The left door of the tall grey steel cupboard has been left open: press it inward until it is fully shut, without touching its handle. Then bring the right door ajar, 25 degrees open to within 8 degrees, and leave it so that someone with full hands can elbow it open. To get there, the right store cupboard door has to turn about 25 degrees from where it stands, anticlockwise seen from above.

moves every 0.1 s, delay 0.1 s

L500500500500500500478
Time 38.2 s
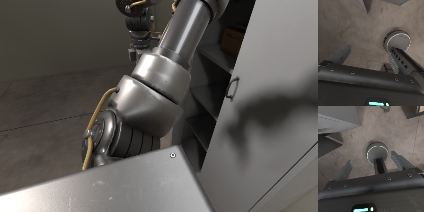C539 R599575269500600500530500405110e568485209 L484582389500600500531500405110e527494346

L502499506501500498500
L505498515503501494460
L510496527506501489460
L513495538508502485460
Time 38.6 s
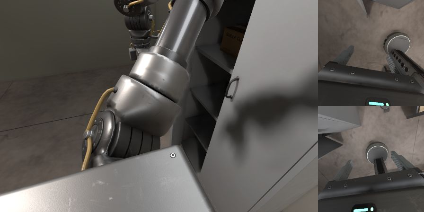C539 R599575269500600500530500405110e568485209 L485582393505600502530501405089e525494347

L516494545509502482462
L516493547510502480460
L517492548510501479469
L517491548510501480461
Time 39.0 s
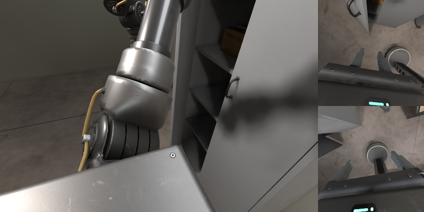C539 R599575269500600500530500405110e568485209 L492580409528595513528505404031e509490353

L517491548509501480500
L517491548509500480500
L517491548509500479500
L517490549509500479500
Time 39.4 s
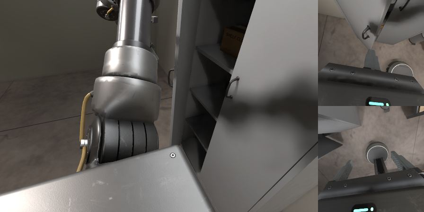C539 R599575269500600500530500405110e568485209 L498576428552582523529508405000e489493360

L521491543508500480500
L528491536507499482500
L534493521506499486500
L536495506
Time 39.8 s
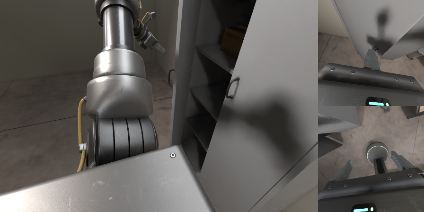C539 R599575269500600500530500405110e568485209 L508573443571564529531509405000e475503367

L536497493502500497500
R501500498 L537498486501500498500
L537499485500500498500
L539500486500500497500
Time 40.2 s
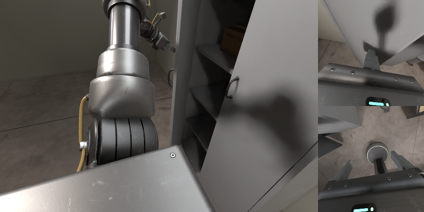C539 R599575269500600500530500405110e568485209 L519572442574560531532509406000e480502367

L542500488500501497500
L543500488500501497500
L544500490499501497500
L544499491499500497500
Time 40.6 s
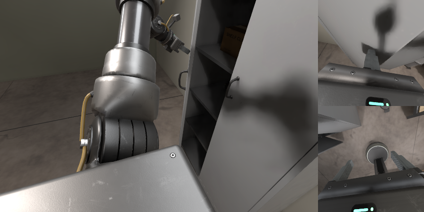C539 R599575269500600500530500405110e568485209 L537572437577557530532508406000e489499365

L544499494500500497500
L543499496500500497500
L541500499
L539499500500501497500
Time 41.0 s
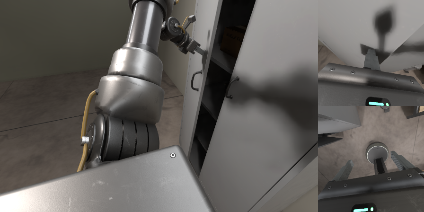C539 R599575269500600500530500405110e568485209 L554572435579554530532506405000e498499364

L536500501
L532500502499500497500
L529499503
L526499504500500498500
